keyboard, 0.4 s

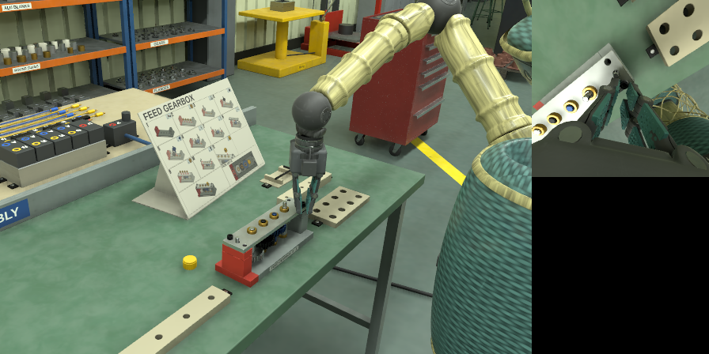R 118 597 1101, 0 100 1, 100 0 2, 15. Base. Camera 1527, 2 44 90, 100 -4 0

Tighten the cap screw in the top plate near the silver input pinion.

> d14 w6 q44 z11
